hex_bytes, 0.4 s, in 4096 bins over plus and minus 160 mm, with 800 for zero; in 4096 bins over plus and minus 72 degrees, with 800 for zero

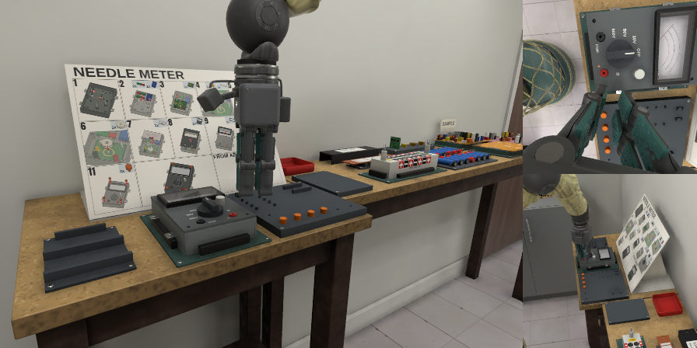R -9 145 496, -1 100 0, -20 0 98, 19. Camera 219, 0 26 97, 100 -2 0

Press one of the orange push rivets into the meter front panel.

6C083694C8007FE8B4D51
